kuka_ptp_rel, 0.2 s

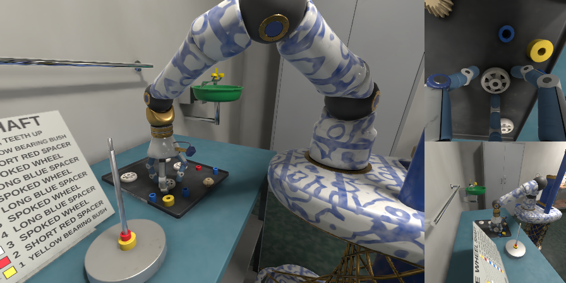R joints -63 60 -58 99 60 59 -79, 498 194 21, -2 0 -100, 49 87 -1, 60, tips 0 -38 147, 33 19 147, -33 19 147. Torso joints 536. Base. Camera 147 603 338, 41 -85 -34, -90 -44 1

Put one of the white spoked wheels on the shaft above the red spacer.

PTP_REL {A1 0.06, A2 0.07, A3 0.08, A4 -0.05, A5 0.04, A6 -0.05, A7 -0.01}
GRIP(58.7)
SET_thumb({thumb_x 0.0, thumb_y 1.6, thumb_z 0.6})
SET_index({index_x -1.7, index_y -1.1, index_z 0.0})
SET_middle({middle_x 1.1, middle_y 0.0, middle_z 0.1})
